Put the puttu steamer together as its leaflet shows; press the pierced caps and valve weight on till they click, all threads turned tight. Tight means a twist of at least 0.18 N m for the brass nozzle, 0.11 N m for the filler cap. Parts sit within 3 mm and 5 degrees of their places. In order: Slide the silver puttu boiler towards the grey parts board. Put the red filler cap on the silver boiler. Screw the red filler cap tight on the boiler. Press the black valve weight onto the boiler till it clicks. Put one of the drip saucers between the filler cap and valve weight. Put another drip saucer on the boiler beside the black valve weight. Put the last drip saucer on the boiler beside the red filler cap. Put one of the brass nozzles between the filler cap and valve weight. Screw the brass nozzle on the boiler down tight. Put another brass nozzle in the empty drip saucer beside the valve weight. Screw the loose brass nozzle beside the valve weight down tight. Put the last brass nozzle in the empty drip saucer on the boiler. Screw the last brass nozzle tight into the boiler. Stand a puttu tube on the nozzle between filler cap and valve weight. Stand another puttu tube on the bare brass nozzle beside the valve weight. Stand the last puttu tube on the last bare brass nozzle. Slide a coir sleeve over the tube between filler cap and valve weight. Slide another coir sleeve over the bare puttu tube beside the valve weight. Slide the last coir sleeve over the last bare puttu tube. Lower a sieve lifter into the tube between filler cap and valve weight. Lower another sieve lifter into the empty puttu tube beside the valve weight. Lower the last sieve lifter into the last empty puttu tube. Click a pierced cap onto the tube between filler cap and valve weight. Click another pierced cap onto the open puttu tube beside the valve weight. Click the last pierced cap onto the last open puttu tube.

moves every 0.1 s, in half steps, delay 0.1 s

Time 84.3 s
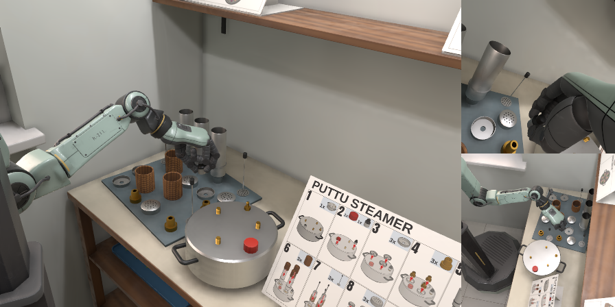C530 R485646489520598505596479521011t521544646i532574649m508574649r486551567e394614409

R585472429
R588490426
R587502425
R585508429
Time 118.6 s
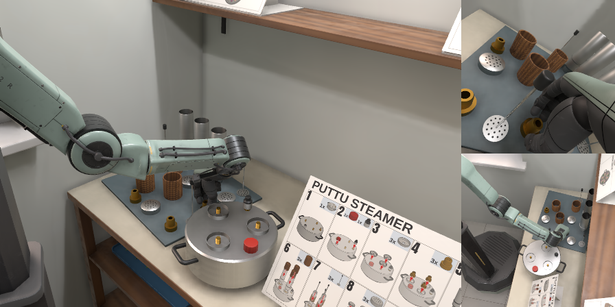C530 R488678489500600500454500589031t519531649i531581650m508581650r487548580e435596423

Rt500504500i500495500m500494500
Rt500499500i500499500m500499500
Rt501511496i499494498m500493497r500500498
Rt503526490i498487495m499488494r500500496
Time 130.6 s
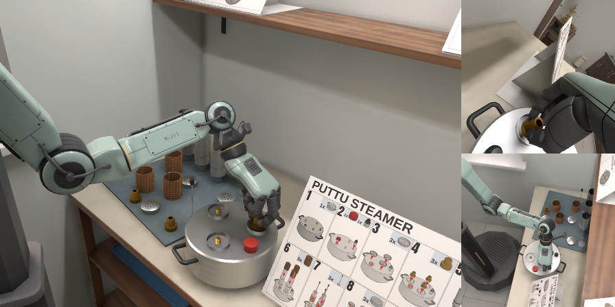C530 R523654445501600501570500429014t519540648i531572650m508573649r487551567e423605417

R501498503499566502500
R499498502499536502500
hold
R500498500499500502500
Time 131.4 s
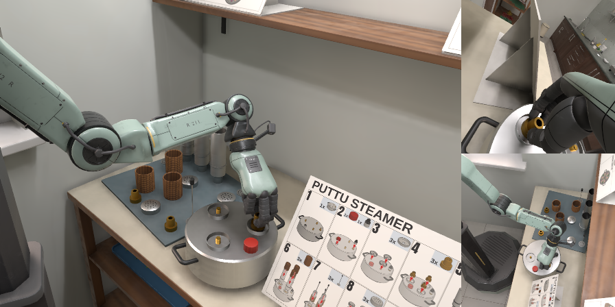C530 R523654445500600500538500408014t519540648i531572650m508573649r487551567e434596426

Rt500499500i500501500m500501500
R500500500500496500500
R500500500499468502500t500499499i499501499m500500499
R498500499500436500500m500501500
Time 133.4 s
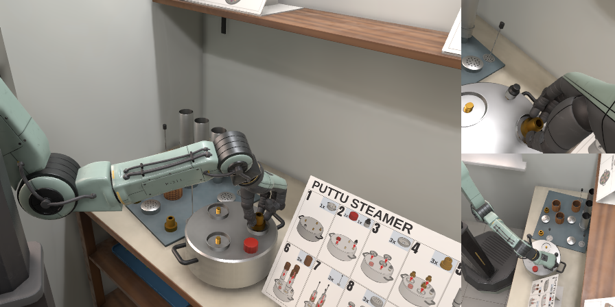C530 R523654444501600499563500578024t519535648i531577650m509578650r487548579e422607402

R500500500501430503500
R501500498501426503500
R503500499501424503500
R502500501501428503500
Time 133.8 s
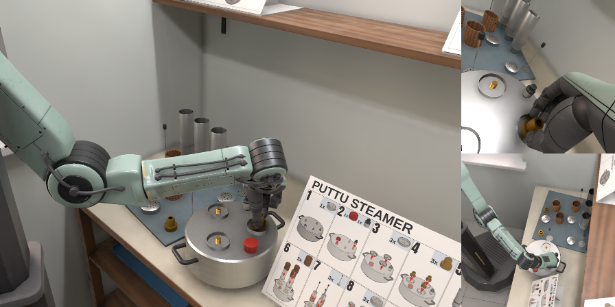C530 R523654444501600499512500599024t519535648i531577650m509578650r487548579e436600402

R500498500501434503500
R500498500501438503500
R500498500499452502500
R498496499499476502500
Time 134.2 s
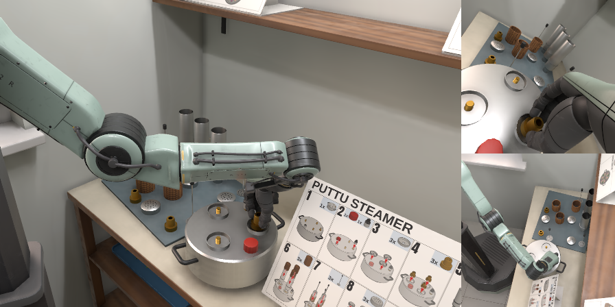C530 R523654444500600501464500593024t519535648i531577650m509578650r487548579e453587404

hold
hold
hold
R500502500500500500500t500502500i500497500m500497500
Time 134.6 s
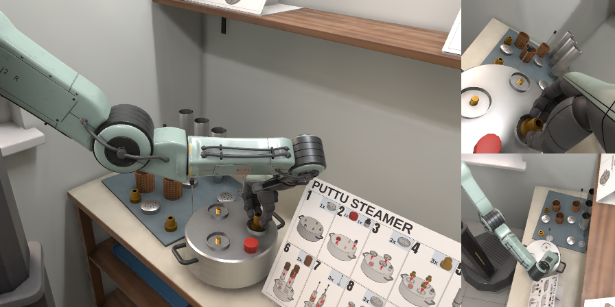C530 R523654444500600500458500591024t519535648i531577650m509578650r487548579e457583405

R502502501500498500500t500503500i500495500m500495500
hold
R500498500500506500500t500503501i500498500m500495500
R498500499500528500500t500503499i499498499m499498499
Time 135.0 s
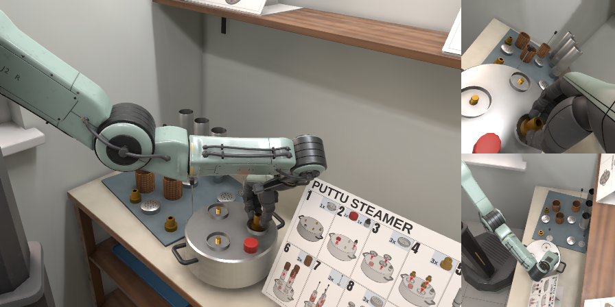C530 R523654444500600500458500591018t520537648i531574650m509574650r487548579e457582406

R498502499500548500500t501513496i498493498m499494497r500500497
R498502499500558500500t502522492i498489496m499491495
R498502499501564498500t503523492i498488496m500490495r500500496
R497502501499572497500i498487496m500489496r500500497
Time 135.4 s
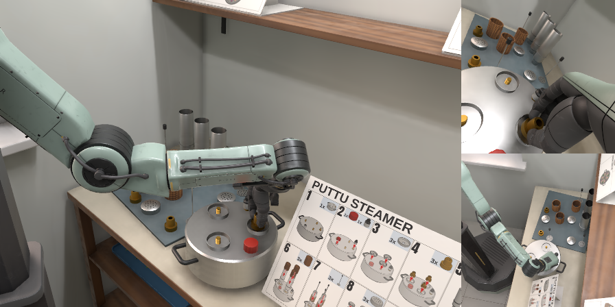C530 R523654444499600500494500600014t518539648i531573650m508573649r487549577e447592403

R497500501498576499500i498488496r500500497
R497500501500574500500t504522492r500500497
R497502501501570498500m499489495r500501497
R497500501499568497500
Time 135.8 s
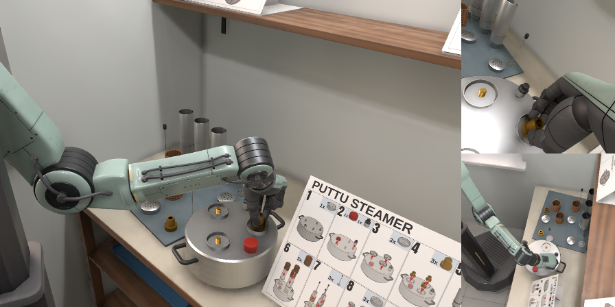C530 R523654444499600500548500588014t518539648i531572650m509572650r487549573e430604401

R497500501498566499500r500501497
R499500502500562500500
R499500502498560499500t505522492r500501497
R497500501498560499500
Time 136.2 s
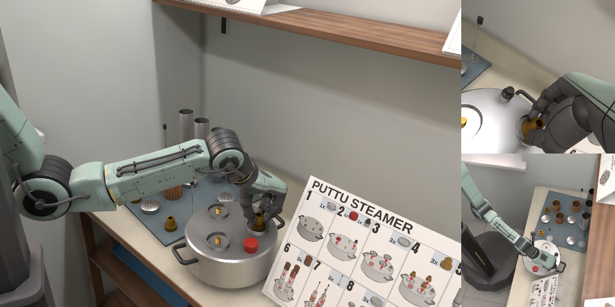C530 R523654444500600501584500554014t518539648i531572650m508572649r487550570e418609402

R499500502498560499500
R499500502498558499500r500501499
R499500502498558499500
R499500502497560501500
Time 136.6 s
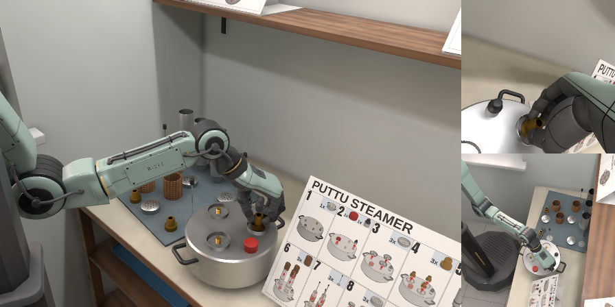C530 R523654444500600501599500511014t519540648i531572650m508572649r487551568e413610405

R498500503499562502500
R498500503499562502500
R501500503497566501500
R501500503497570501500
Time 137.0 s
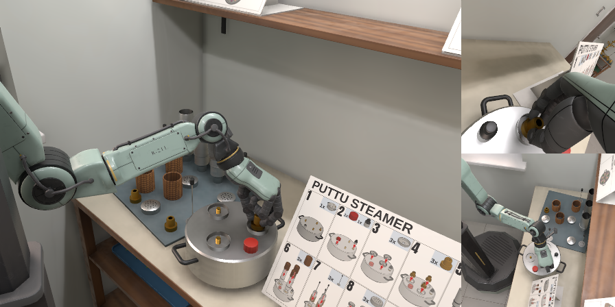C530 R523654445500600501593500464014t519540648i531572650m508572649r487551567e416609410

R500500504497574501500
R501500503499576502500
R501500503499578502500
R501498503498566503500
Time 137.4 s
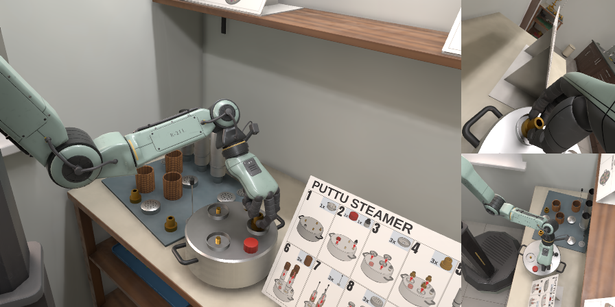C530 R523655445501600501559500419014t519539648i531572650m508572649r487551567e425603420

R501498503498534503500
R501498503499510502500
hold
hold
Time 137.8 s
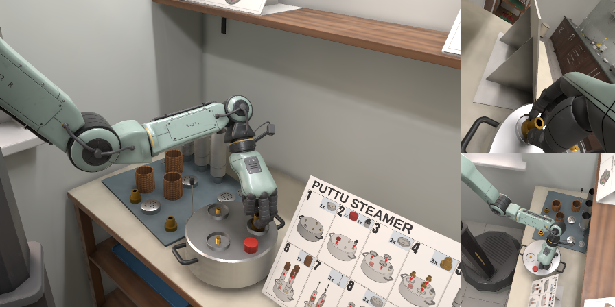C530 R523654445501600500538500408014t518540648i531572650m508572649r487551567e433596426

Rt503514496i498493497m500494497
R501500503499498502500t500502500i500499500m500499500
Rt500499500i500501500m500501500
R499500502500496500500
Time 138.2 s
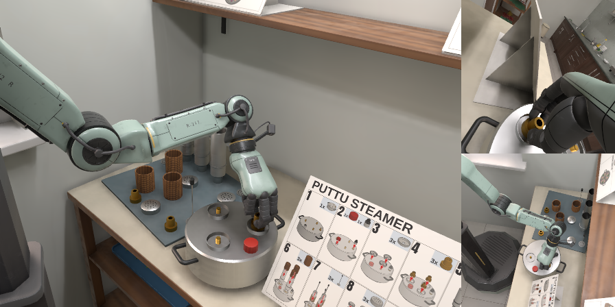C530 R523654445500600500539500408016t518539648i531573650m508573650r487551567e434596426

R499500502502468501500t500499500
R500500500501436503500i500501500m500501500
R498500499500424500500t500498500i500502500
R497500498501424498500m500501499
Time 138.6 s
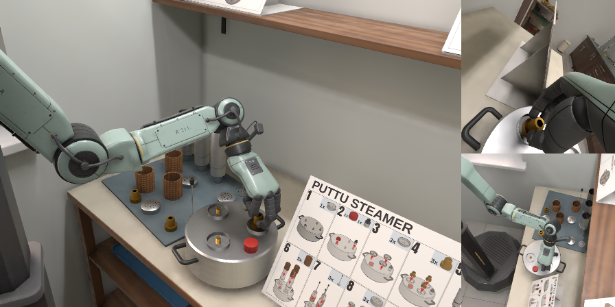C530 R523654445499600500566501425019t518537648i531574650m508576650r487551567e428601422

R497500498501426498500i500501500
R498500499501430498500
R501502498500434500500t500501500
R501502498500436500500
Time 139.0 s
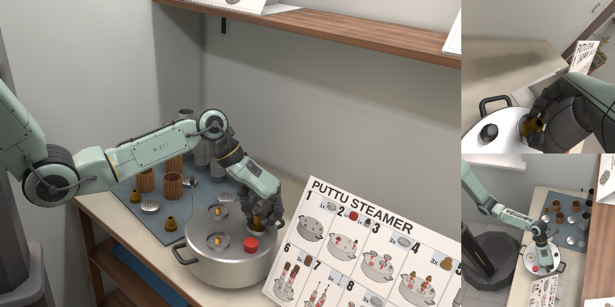C530 R522654445500600500596500471021t518536648i531576650m508576649r487551567e417608412

R499502497503438499500i500501500r500499501
R499502497503440499500t501499500m500501501r500498504
R499500497500442500500
R499500497502442501500
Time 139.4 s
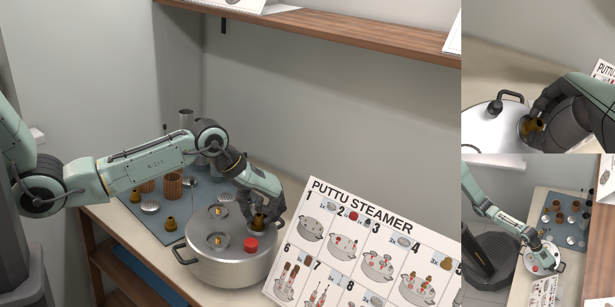C530 R522654445500600499598500519022t518536648i531577650m508577649r487550570e413610406

R501502498502442501500r500500504
R501502498502440501500t500499501r500499506
R501500498502440501500r500499506
R501500498501438503500r500499505
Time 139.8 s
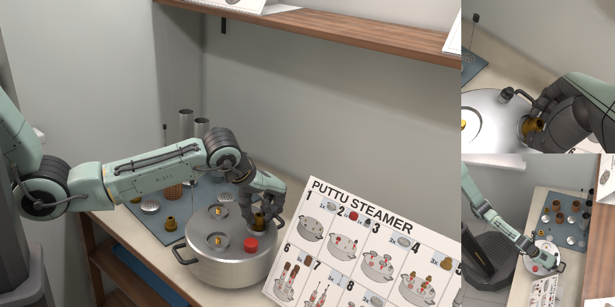C530 R523654444501600500580500560023t519535648i531577650m508577650r487549576e417609403

R501500498501434503500t501500500r500500503
R501500498501432503500i500501500
R501502498501430503500
R500500500501426503500
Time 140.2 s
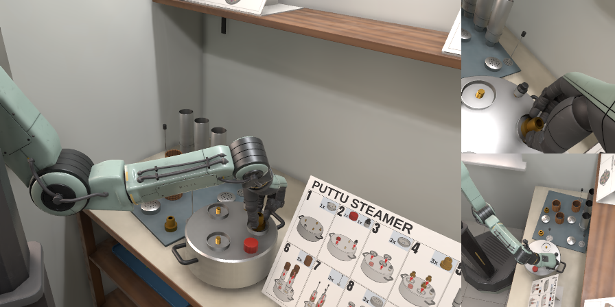C530 R523654444501600500540500592024t519535649i531577650m508577650r487548579e428605401

R500500500499424502500m500501500
R500500500499428502500
R500500500501436503500
R500500500501440503500
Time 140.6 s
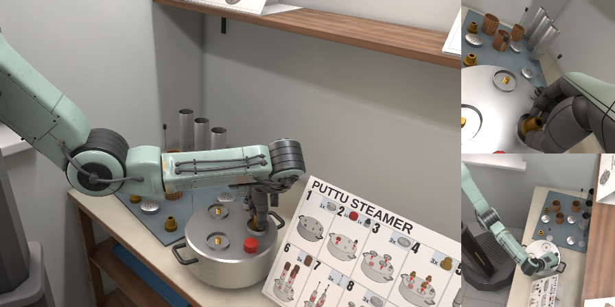C530 R523655444501600500486500599024t520535649i531578650m508577649r487548579e445594403

R498498499499450502500
R498498499499474502500
hold
hold
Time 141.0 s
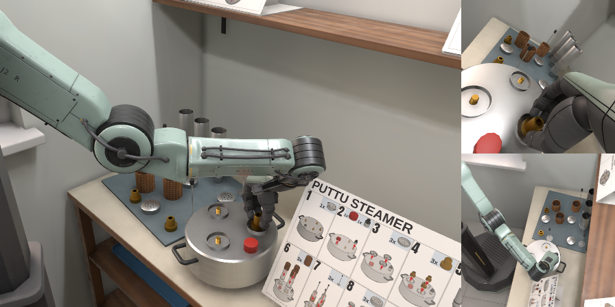C530 R523654444500600500458500591024t520535649i531578650m508578650r487548579e457583405

R500500500500500500500t500501500i500499500m500499500
R500500500500498500500t500504500i500495500m500496500
R500500500500500500500t500505500m500495500
R500500500500506500500i499495500m500495500
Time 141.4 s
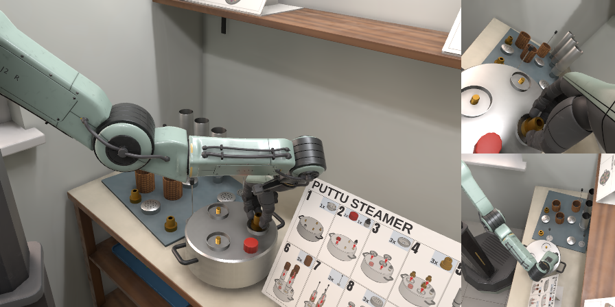C530 R523654444500600500457500590020t520537649i531575650m508576650r487548579e457583405

R500500500500526500500t500499500i499499500m500495500
R498500499500548500500t500505498i499497499m500498499
R498500499500556500500t501515495i499493497m500495497r500500497
R498500499498562499500t503525492i498489496m499491495r500500496
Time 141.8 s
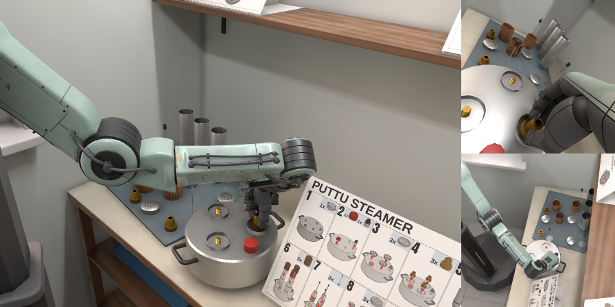C530 R523654444500600500481500598017t519538648i531573650m508573650r487548579e451589404

R498500499498572499500t504525491i498489496m499489495
R497500501501578498500t504524492r500500497
R497500501501576498500i498488496r500500497
R497500501501570498500r500500497
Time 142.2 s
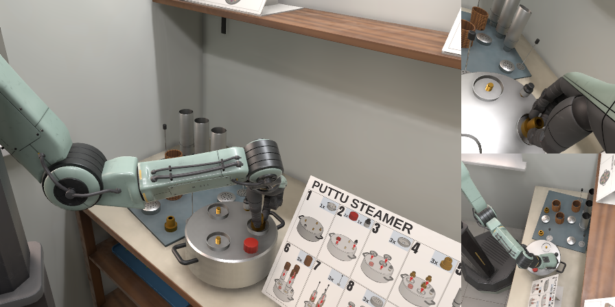C530 R523654444500600500535500594014t519540648i531573650m507572649r487549575e434601401

R498500503498568499500r500501497
R498498503498566499500r500501497
R498498503498562499500
R499498502498560499500r500501497
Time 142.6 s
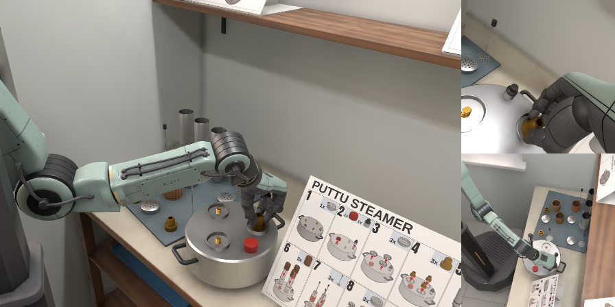C530 R523654444499600500577500564013t518540648i531573650m507572649r487549571e421608402

R499498502499560497500
R499498502499560497500
R501498503500558500500r500502498
R501498503500558500500
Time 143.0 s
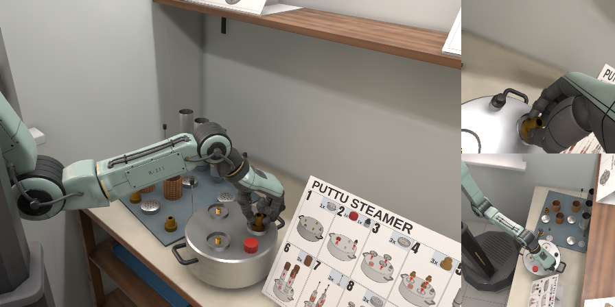C530 R522655444500600500597500523013t519540648i531573650m507572649r487550568e414610404

R501498503498560499500
R501498503498562499500
R501498503497562501500
R501498503499566502500
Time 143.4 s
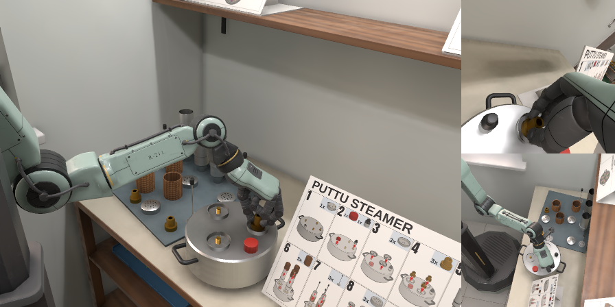C530 R522655444500600501597500477013t519540648i531573650m507572649r487552567e414609409

R502498504500570500500
R502498504497574501500
R502498504497576501500
R503498502499578502500
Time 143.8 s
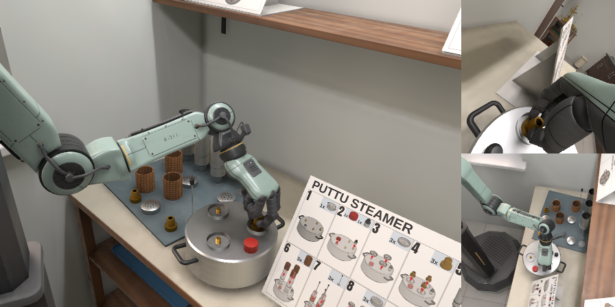C530 R522655445500600500571500430013t518540648i531573650m507572649r487552567e422605417

R503498502499568502500
R502498501499540502500
hold
hold
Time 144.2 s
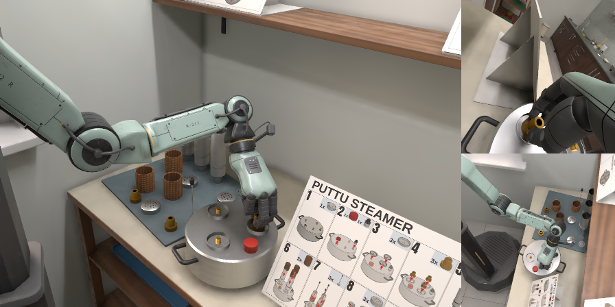C530 R523655445500600500538500407013t518540648i531573650m507572649r487552567e433596426

R502498501500498500500t505520493m500491496
Rt502509497i499495498m500496498
Rt499500500i500501500m500501500
R502498501499494502500t500499500
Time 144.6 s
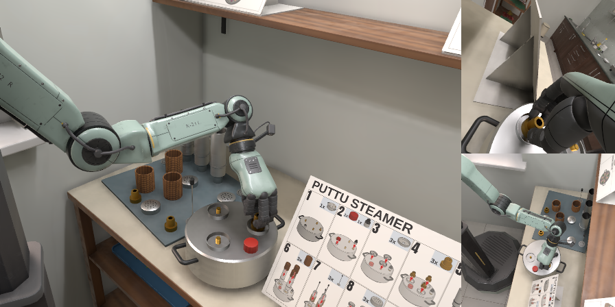C530 R523655445500600500539500408014t518540648i531573650m507572649r487552567e434596426

R500498500499466502500i500501500m500501500
R500500500500436500500t501500500
R497500498500424500500t500499500i500502500m500501500
R497498498500424500500t500498500m500502500
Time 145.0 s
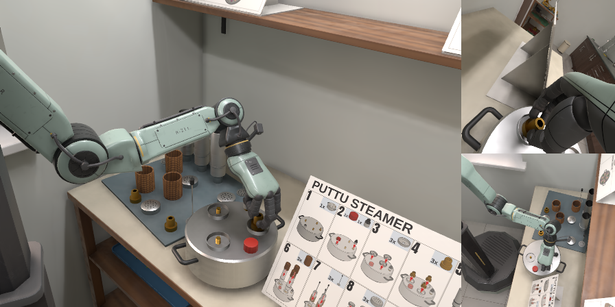C530 R523655445499600500566500425018t519538648i531575650m507575650r487552567e428601422

R498500499501426498500t499498499
R498502499501430498500m500501499
R498502499500434500500t500499500i500501500m501500500r500498505
R501500498502436501500t501499501m501501500r500498506
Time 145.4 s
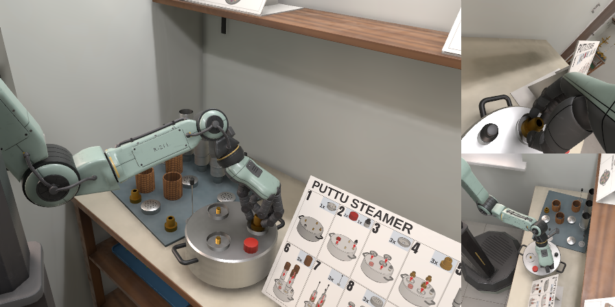C530 R522654445500600499596500471022t518536648i531576650m507577649r487552567e417608412

R499500497503438499500r500499506
R499502497503440499500r500499507
R499502497502442501500r500499506
R501500498502442501500r500498505
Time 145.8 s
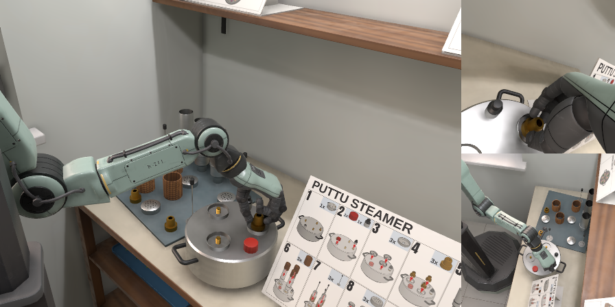C530 R522654445500600499599500513023t519535649i531577650m508577649r487550574e414610406

R501500498502440501500
R501500498502440501500
R501500498502440501500r500500501
R500502500502438501500
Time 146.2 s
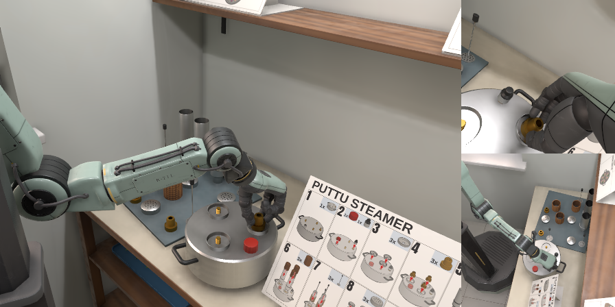C530 R523654444500600499580500560024t519535649i531577650m508578649r487548579e417609403

R500502500502436501500
R501500498501432503500
R501500498501430503500
R503500499501426503500
